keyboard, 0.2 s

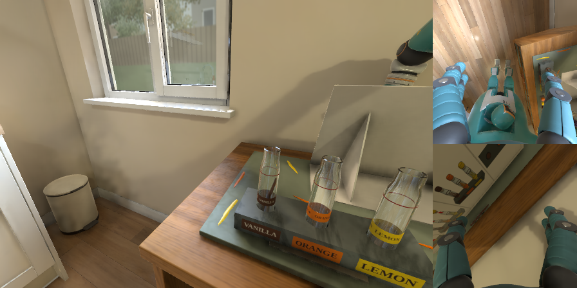R 485 166 525, -17 98 6, -35 -11 93, 126, tips 0 -75 145, 12 74 146, -12 74 146. L -223 -136 154, -1 100 0, 70 0 72, 126, tips 0 75 145, 12 -74 147, -12 -74 147. Base. Head -46 21. Camera 293, 0 36 93, 100 0 0

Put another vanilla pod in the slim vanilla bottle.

R> d14 f30 w2 q1 l5
